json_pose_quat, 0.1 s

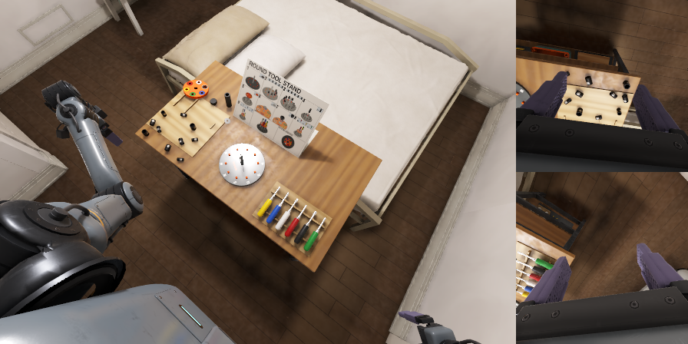R 299 -401 318, 0 0 -100, -71 -71 0, 94. L 202 736 287, 0 0 -100, 0 100 0, 94. Base. Camera 204 34 1009, 29 22 -93, 61 -79 0
{"right": {"position": [0.299, -0.401, 0.318], "rotation": [0.001, -0.924, 0.383, 0.000], "gripper": 0.094}, "left": {"position": [0.202, 0.736, 0.287], "rotation": [0.000, 0.000, -1.000, 0.000], "gripper": 0.094}, "base": [0.000, 0.000, 0.000]}

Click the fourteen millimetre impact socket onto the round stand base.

{"right": {"position": [0.300, -0.400, 0.318]}, "left": {"position": [0.203, 0.737, 0.288]}, "base": [0.015, 0.028, -0.027]}
